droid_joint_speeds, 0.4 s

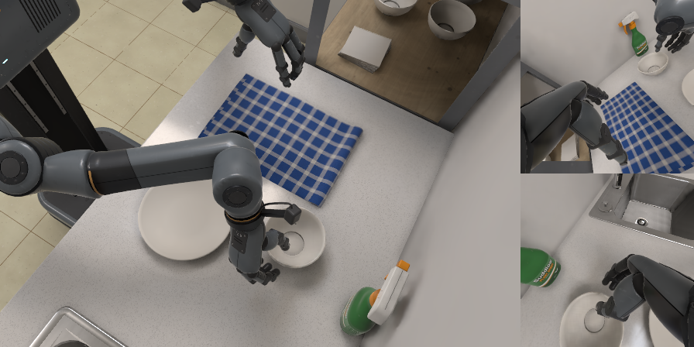R joints 71 19 -45 51 38 -90 138, 785 -114 88, 41 40 -82, 1 -90 -44, 34, tips 17 22 123, 26 72 125, 6 72 124, -15 72 121. L joints 50 53 -27 120 50 -101 53, 581 172 214, 0 0 -100, -100 0 0, 96, tips 17 13 122, 29 -106 123, 6 -107 125, -18 -107 121. Torso joints 656. Camera 836 -314 848, -20 39 -90, 86 51 4

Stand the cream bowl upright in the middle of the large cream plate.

[-0.06, -0.13, -0.07, -0.20, -0.05, 0.21, 0.02, 0.76, 0.000, 0.008, 0.000, 0.000, -0.005, 0.000, 0.000, -0.008, 0.000, 0.001, -0.006, 0.000, 0.00, 0.00, 0.00, 0.00, 0.00, 0.00, 0.00, 0.00, 0.000, 0.000, 0.000, 0.000, 0.000, 0.000, 0.000, 0.000, 0.000, 0.000, 0.000, 0.000, 0.000]
